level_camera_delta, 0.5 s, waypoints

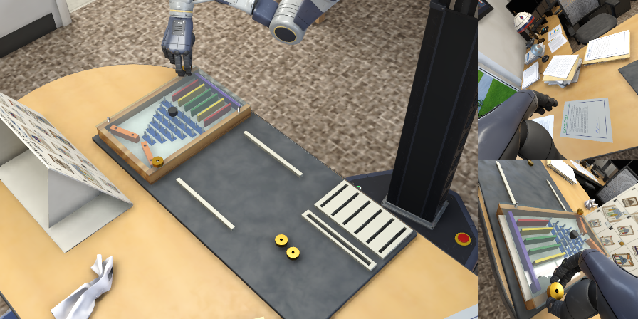R -185 1118 1297, 0 100 0, -17 0 -99, 19, tips 15 29 124, 24 63 125, 6 64 125, -9 40 59, -21 40 53. L 497 776 639, 0 100 0, 58 0 82, 96, tips 15 12 123, 21 -106 124, 4 -106 125, -13 -107 122, -28 -104 102. Base. Camera 1189, -3 76 65, 100 4 0

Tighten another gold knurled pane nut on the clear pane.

R499500498500626500485t500516495i499494498m500491497r499501498l500501499 L499500500 B500500500
